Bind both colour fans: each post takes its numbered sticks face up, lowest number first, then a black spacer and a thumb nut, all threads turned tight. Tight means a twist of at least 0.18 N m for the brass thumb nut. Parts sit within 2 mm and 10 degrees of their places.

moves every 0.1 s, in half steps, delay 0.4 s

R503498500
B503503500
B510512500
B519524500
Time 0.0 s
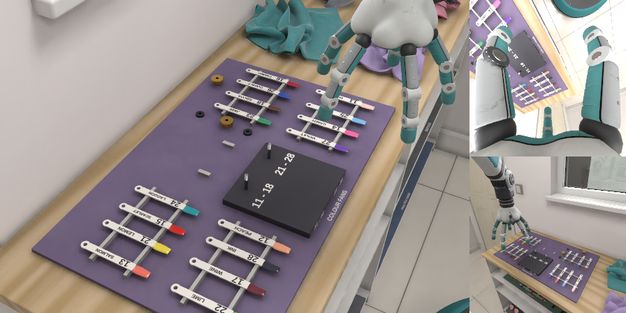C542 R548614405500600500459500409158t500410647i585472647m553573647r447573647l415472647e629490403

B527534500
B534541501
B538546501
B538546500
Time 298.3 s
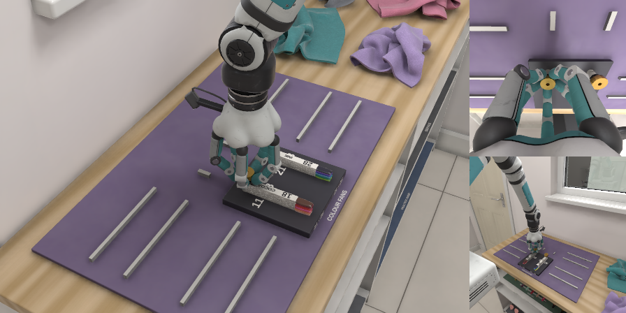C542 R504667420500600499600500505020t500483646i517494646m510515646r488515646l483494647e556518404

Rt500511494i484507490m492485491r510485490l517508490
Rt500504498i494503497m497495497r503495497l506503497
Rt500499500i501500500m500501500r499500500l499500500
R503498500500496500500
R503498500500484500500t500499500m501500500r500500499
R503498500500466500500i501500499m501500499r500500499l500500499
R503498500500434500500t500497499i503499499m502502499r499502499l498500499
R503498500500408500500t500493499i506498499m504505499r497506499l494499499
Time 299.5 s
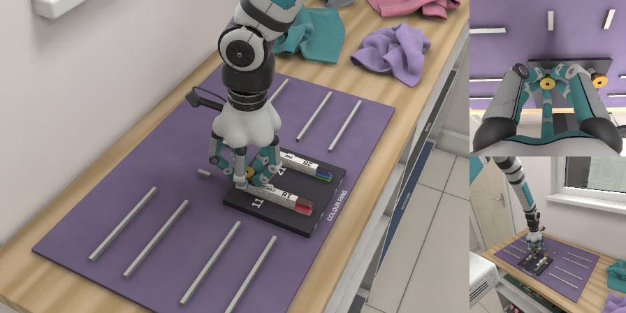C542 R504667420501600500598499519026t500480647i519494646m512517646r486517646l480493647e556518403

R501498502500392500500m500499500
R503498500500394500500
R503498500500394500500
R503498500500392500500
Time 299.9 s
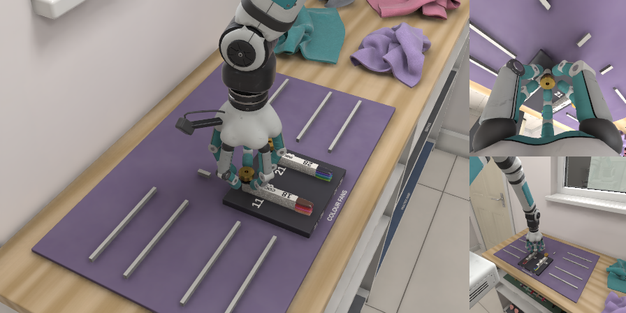C542 R504667420500600500557500582037t500473647i525492646m516522647r485521646l475492646e556518403

R501498502500392500500l501500500
R501498502500394500500
R503498500500394500500
R503500500500394500500
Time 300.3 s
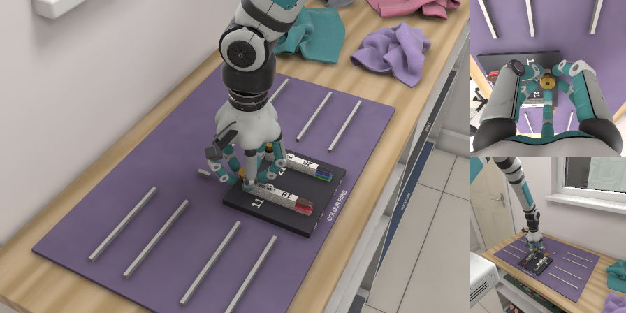C542 R504667420500600501482500598036t500474647i525492646m516521647r485521647l475492646e556518403

R503498500500392500500
R501498502500392500500
R501498502500394500500
R503498500500394500500
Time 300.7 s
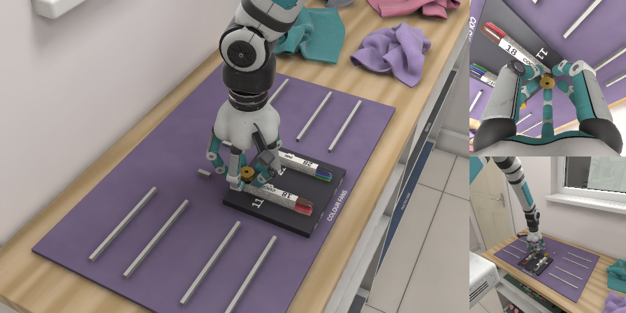C542 R504667420500600501417500556036t500474647i525492646m516521647r485521647l475492646e556517403

R503498500500392500500
R503498500500392500500
R503498500500394500500
R501498502500394500500
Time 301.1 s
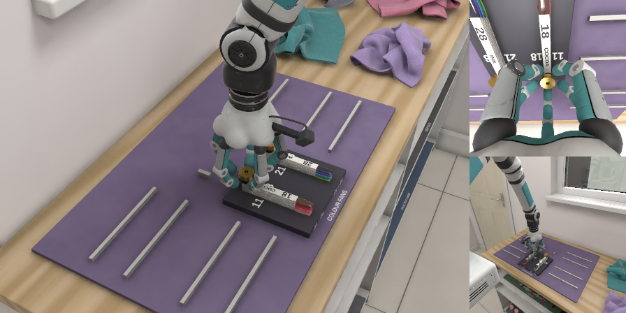C542 R504667420500600500402500481036t500474647i525492646m516521647r485521647l476492646e556518403

R501498502500392500500
R503498500500392500500
R503498500500394500500
R503498500500394500500
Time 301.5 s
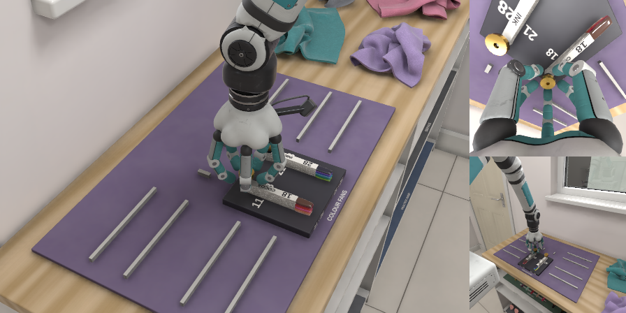C542 R504667420500600500444500417036t500474647i525492646m516521647r485521647l476492646e556517403

R503498500500392500500
R503498500500392500500
R501498502500414500500
R501498502500454500500
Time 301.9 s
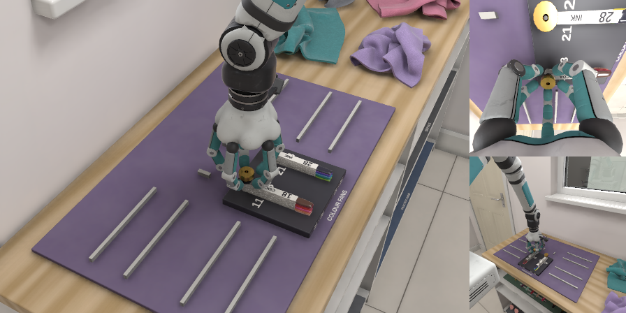C542 R504667420500600500520500402036t500474647i525492646m516521647r485521647l476492646e556518403

hold
hold
Rt500502500m499499500r501499500
Rt500505500i496501500m497496500r503496500l504501500
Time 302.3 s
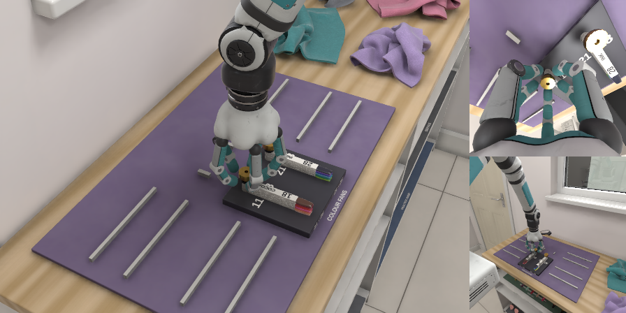C542 R504667420500600500580500440036t500474647i525492646m516521647r485521647l476492646e556518403

Rt500505500
Rt500505500m497496500r503495500
Rt500505500i496501500m497496500r503495500l504502500
R503498500498502501500t500505500i496501501m497496500r503495500l504502501
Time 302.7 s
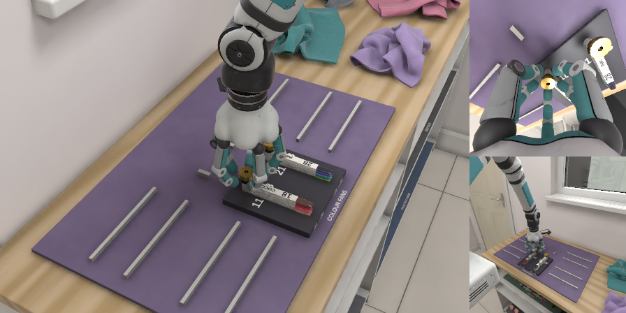C542 R504667420501600500584500445035t500475647i525492646m515521647r485521647l476492646e556518403

R503498500498516501500t500505500m499500500r501499500
R504500502500534500500t500500499i495502500r500500499l505502500
R503500500500564500500t500505497i495502497m496495497r504494496l505501497
R503500500500592500500t500511494i488505492m490487492r510485491l513504492
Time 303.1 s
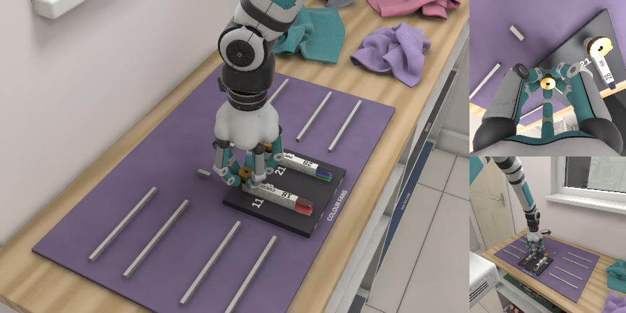C542 R504667420501600500584500445024t500481647i521493646m512516647r488516647l480493646e556518403

R503500500500606500500t500516492i481507488m486481487r514479487l520506487
R503498500500606500500t500517490i479508486m485480485r514478485l522507486
R503498500500606500500m486481486
R501498502500608500500i480509487
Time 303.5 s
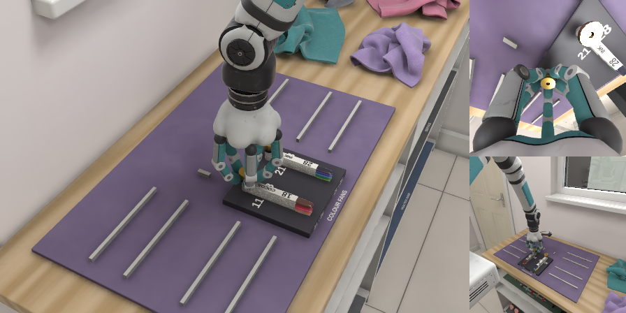C542 R504667420500600499552500414021t500482647i518494647m512515647r489516647l482494647e556518404

R503498500500608500500t500517491
R503498500500606500500
R501498502500606500500
R501498502500608500500
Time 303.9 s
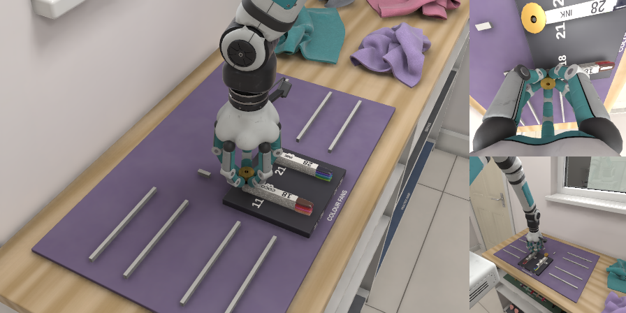C542 R504667420500600500486500401020t500483646i517493646m511515646r490515647l483494646e556518404

R501498502500608500500
R501498502500608500500r513479485l520508487
R501498502500606500500
R501498502500606500500
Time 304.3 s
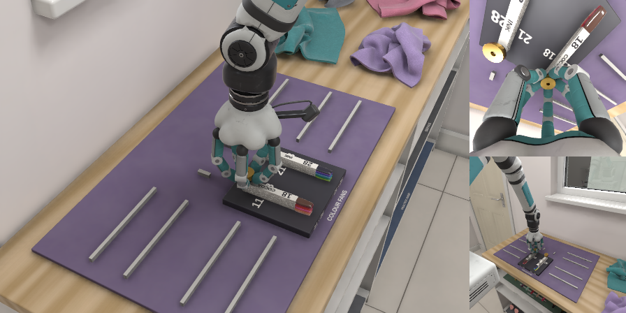C542 R504667420500600500420500440020t500483647i517493646m511515646r490515647l483494646e556518403

R501498502500608500500
R501498502500608500500
R501498502500608500500
R501498502501606502500
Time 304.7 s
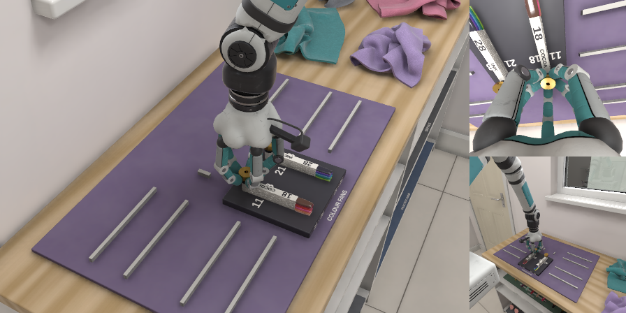C542 R504667420500600500401500514020t500483647i517493646m511515646r490515647l483494646e556518403

R501498502501606502500t500517490i481510487m487481486r512478485l520509487
R501498502498608501500
R501498502498608501500
R501498502500606500500
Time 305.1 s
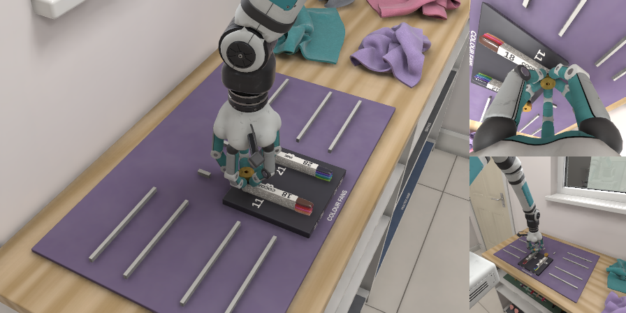C542 R504667420501600501449500586020t500483647i517493646m511515646r490515647l483494646e556518403

R501498502500606500500
R501498502500608500500
R502498503501608502500
R502498503501608502500
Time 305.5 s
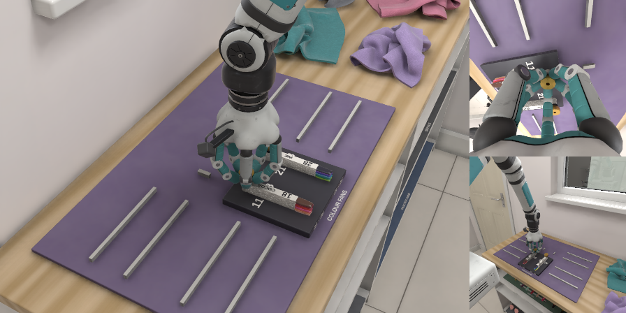C542 R504667420501600500524500597020t500483647i517494646m511515646r489515647l483494646e556518403

R502498503500606500500
R502498503500606500500
R501498502500588500500
R503498500500546500500
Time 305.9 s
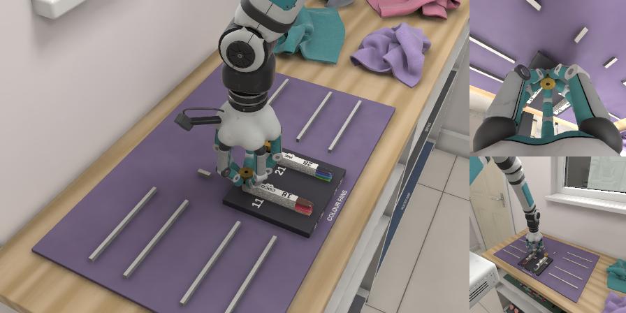C542 R504667420500600500581500559020t500483647i517494646m511515646r489515647l483494646e556518403

R504498502500514500500
hold
Ri481510488m488480486l520510486
Rt500510495i489506494m493488493r507487493l512506493
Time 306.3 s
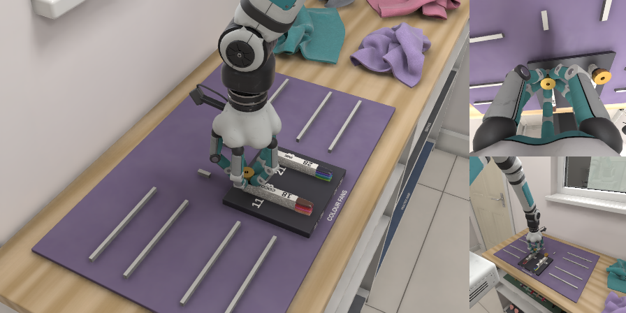C542 R504667420500600499600500496020t500483647i517494646m511515646r489515647l483494646e556518404

Rt500501500i499501500m499499500r501499500l501501500
Rt500499500i501500500m500501500r500501500l499500500
hold
R503498500500492500500t500500499i501500499m501500499r500500499l500500499
R503498500500478500500t500499499m501500499r500500499l500500499
R503498500500454500500t500496499i504499499m503503499r498503499l496499499
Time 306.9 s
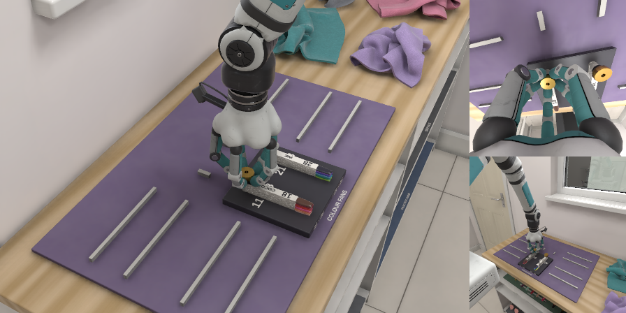C542 R504667420500600500600500493022t500482647i518494647m511516647r489516648l482494647e556518404

R503498500500422500500t500492499i506498500m505506499r496506499l493498499
R501498502501400502500t500494500i506498501m503505501r496505500
R501498502500394500500i503499501m502502501r498503500l497499501
R503498500500392500500t500500501m500500501
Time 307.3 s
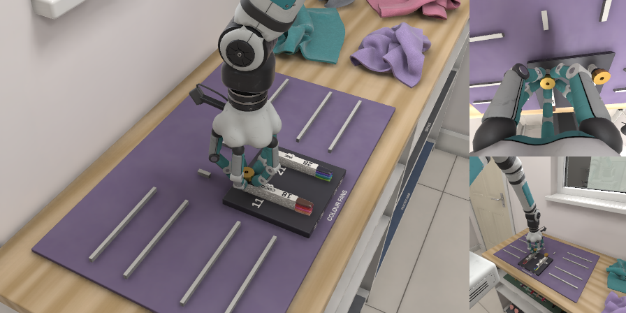C542 R504667420501600500600499505025t500480647i519493646m512517646r488517647l480493647e556518404

R503498500498392501500
R503498500498392501500t500501500l501501500
R501498502500392500500
R501500502500392500500
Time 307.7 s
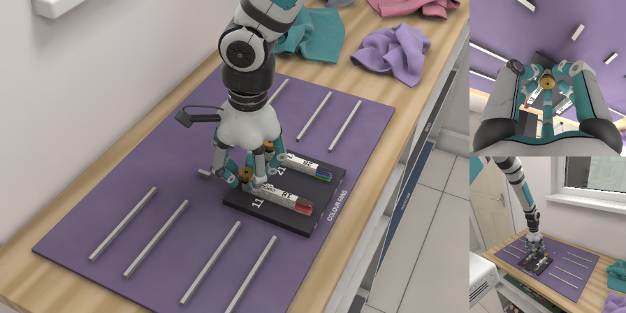C542 R504667420501600500572499569037t500473646i525492646m516522647r484521647l474491646e556518403

R503500500500392500500
R503498500500392500500
R501496502500392500500
R501498502500392500500
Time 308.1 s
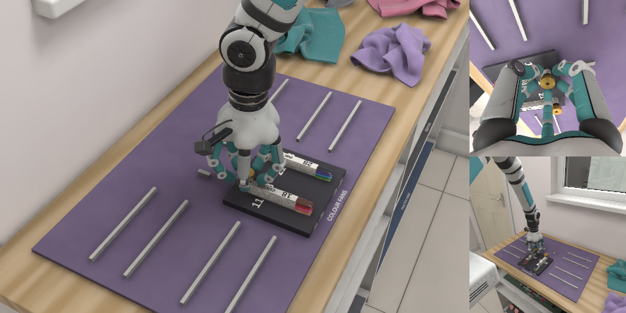C542 R504667420500600500501500600036t500474647i525492646m515521647r485521647l475492647e556518403

R503498500500392500500
R503498500500392500500
R503498500500392500500
R501498502500392500500
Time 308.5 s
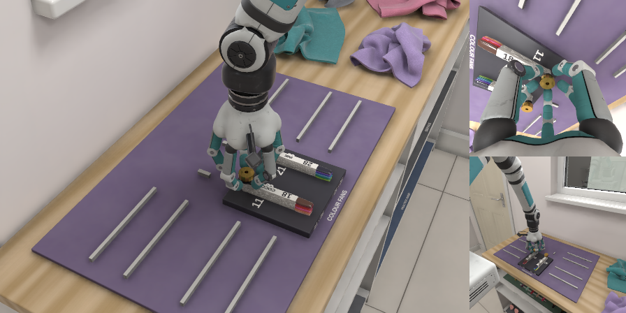C542 R504667420500600500429500571036t500474647i525492646m515521647r485521647l475492647e556518403

R501498502500392500500
R503498500500392500500
R503498500500392500500
R503498500500392500500
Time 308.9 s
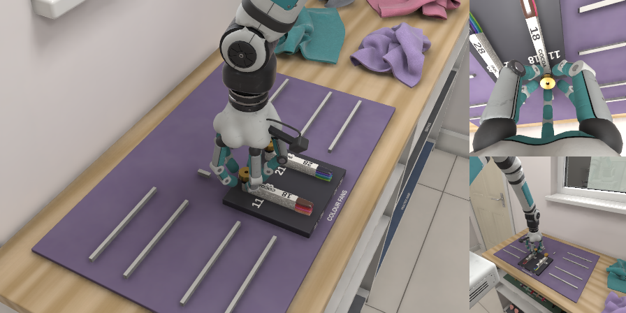C542 R504667420500600500400500499036t500474647i525492646m515521647r485521647l475492647e556518403

R501498502500394500500
R503500500500392500500
R503498500500392500500
R503498500500392500500
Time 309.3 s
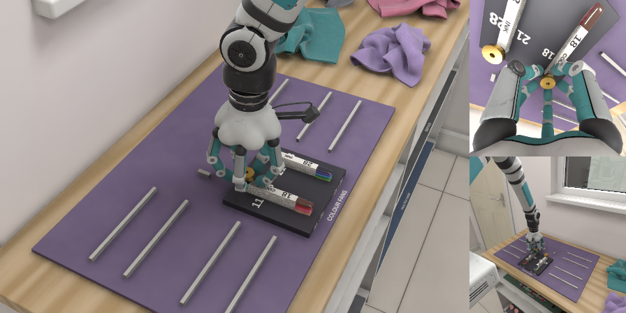C542 R504667420500600500431500428036t500474647i525492646m515521647r485521647l475492647e556518403

R501498502500406500500
R503498500500444500500
R503498500
hold
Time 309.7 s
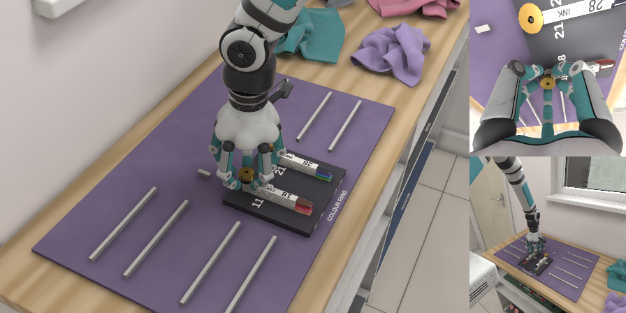C542 R504667420500600500503500400036t500474647i525492646m515521647r485521647l475492647e556518403

hold
Rt500502500i498501500m498498500r501498500l502501500
Rt500505500i496502500m497496500r503496500l505501500
Rm497496500
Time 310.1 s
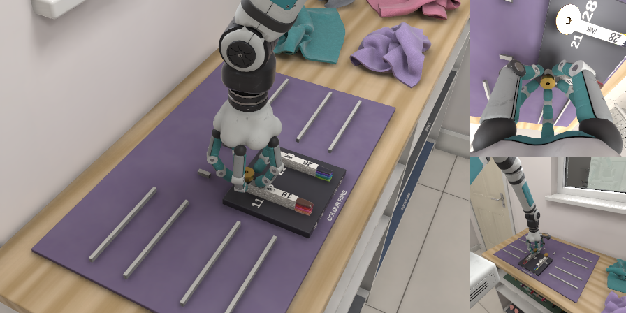C542 R504667420500600500536500407036t500474647i525492646m515521647r485521647l475492647e556518403

Rt500505500i496501500m497495500r503496500l505501500
Rt500505500i495501500m497495500r503496500l505502500
R501498502500502500500t500505500m497495500r503496500l505502500
R501498502500514500500t500500499i495502500m499499499r503496500l505502500
R503498500500534500500t500504498i495502497m495494496r503495497l506502497
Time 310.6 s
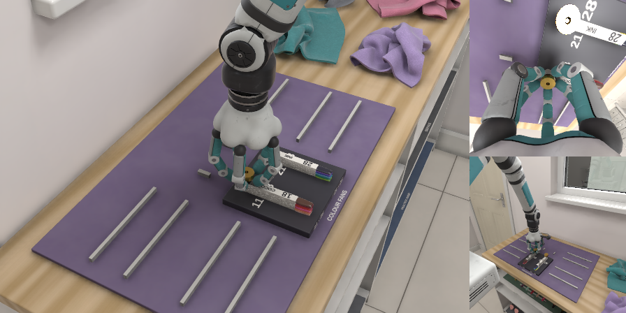C542 R504667420500600500536500407027t500479647i522493646m513518647r487518647l479493647e556518403

R503500500500566500500t500510494i487505492m489486490r508488491l514504491
R504500502500594500500t500516491i480507486m485481485r512482486l521506485
R504498502500606500500t500517490i479507486m485481485r513481486l522506485
R503496500501608502500t500516491i480506487r512482487l521506486
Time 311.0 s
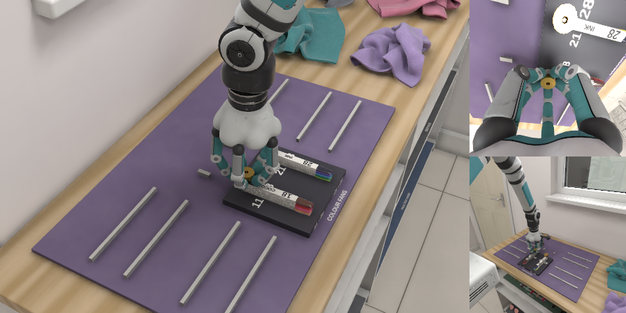C542 R504667420500600500529500404023t500480647i519494648m512516648r489516648l482495648e556518403

R503496500501610502500i480506488l521506487
R501496502498610501500
R501496502498608501500
R501496502500604500500
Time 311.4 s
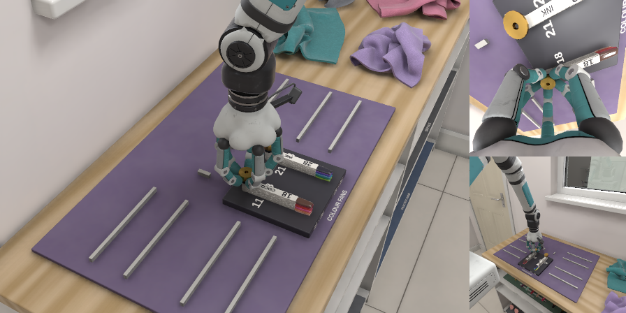C542 R504667420500600500463500407020t500482646i518495646m511515647r489515646l483494646e556518403

R501496502500604500500
R501496502500604500500
R501496502500606500500
R501496502500608500500
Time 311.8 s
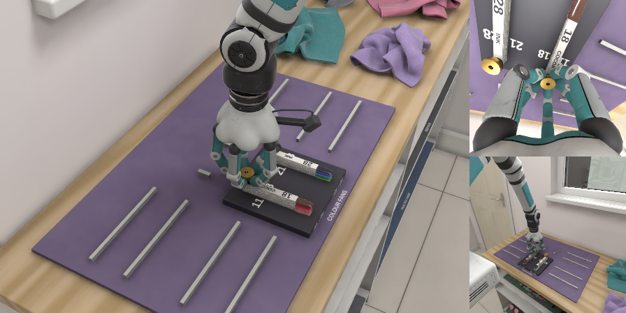C542 R504667420500600500408500462020t500482646i518495646m511514646r489515646l483494646e556518404

R501496502500608500500
R501496502501608502500
R501496502501610502500
R501496502500608500500
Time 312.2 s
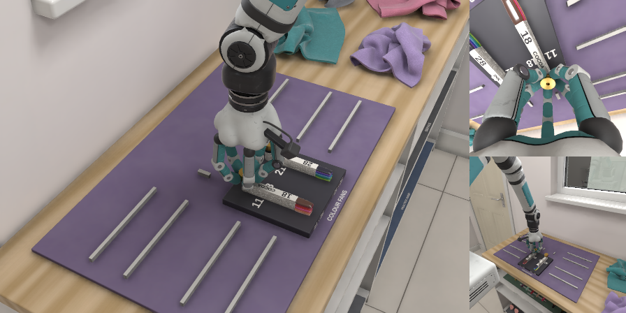C542 R504667420500600500407500537020t500482646i518494646m511514646r489515646l483494646e556518403

R501496502500574500500
Rm484483486
R501496502501506502500
Rm483483486l522504487
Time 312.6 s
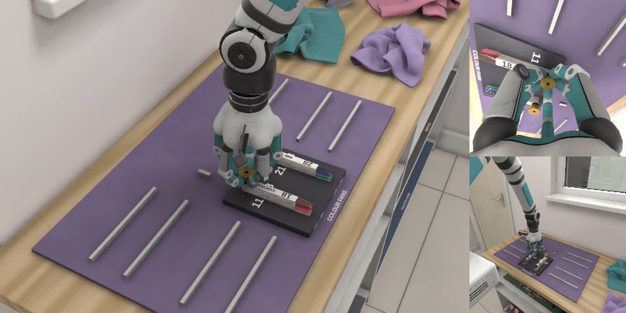C542 R504667420500600500461500592020t500482646i518494646m512514646r489515646l483495646e556518403

hold
hold
R501496502500532500500i481509488m482484486l522503487
R501496502500566500500
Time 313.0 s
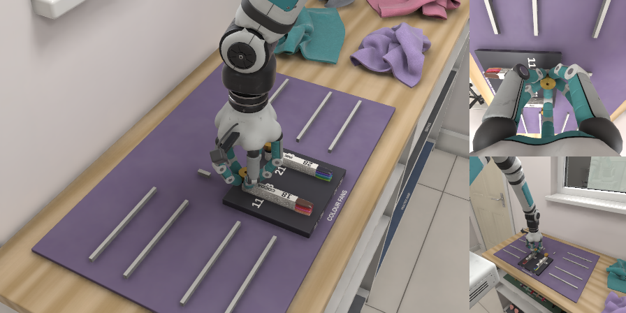C542 R504667420500600501484499599020t500482646i517493646m512514646r490515646l483496646e556518403

R501496502500580500500
R501496502500576500500
R501496502500550500500l522502486
hold
Ri482510488m480485486r510481488l523499487
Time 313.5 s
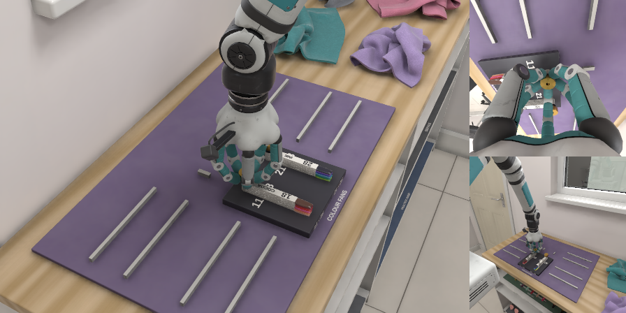C542 R504667420501600500507500600020t500482646i517493646m512514646r490515646l483495646e556518403

hold
Ri483512488m480486486r509480487l524498486
R501496502501508502500
R501496502501538502500
